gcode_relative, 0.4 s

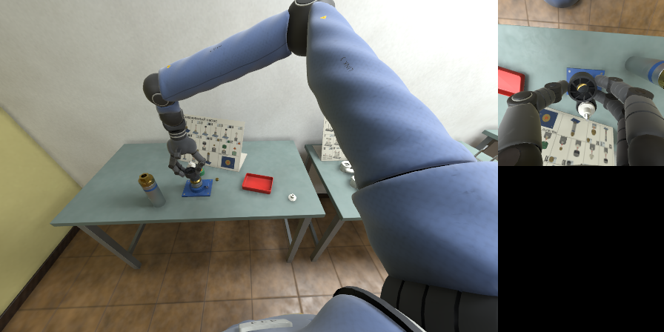R 736 75 199, 0 -1 -100, 24 97 -1, 43, tips 0 -33 176, 15 33 178, -15 33 178. Base. Head -16 41. Camera 138 -27 707, 72 -21 -66, -28 -96 0

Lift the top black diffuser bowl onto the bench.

G91 G1 X-22.9 Y1.4 Z-91.2 A0.0 B0.0 C0.0 S28.2
